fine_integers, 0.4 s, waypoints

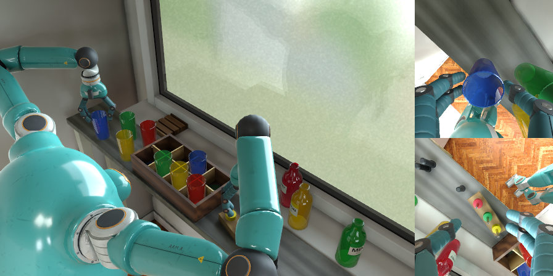R 349 -326 1127, 0 -2 -100, -75 66 -1, 69, tips 0 -44 146, 12 42 146, -12 43 146. L 300 386 1039, -1 0 -100, 75 -66 0, 55, tips 0 37 145, 12 -36 146, -12 -36 147. Base. Camera -138 -776 1868, 49 61 -62, 77 -64 -1
34949,-32643,112699,12845,-28562,227,6925,0,-4385,14559,1152,4246,14644,-1152,4253,14639,29989,38649,103943,-28652,-12880,132,5526,0,3651,14533,1152,-3585,14637,-1152,-3585,14658,0,0,0

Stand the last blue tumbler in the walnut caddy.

34948,-32642,112700,12845,-28563,229,6973,0,-4408,14559,1151,4223,14641,-1151,4230,14636,29997,38650,104734,-28653,-12879,132,3401,0,2454,14384,1151,-2599,14536,-1151,-2568,14563,-20,-18,0
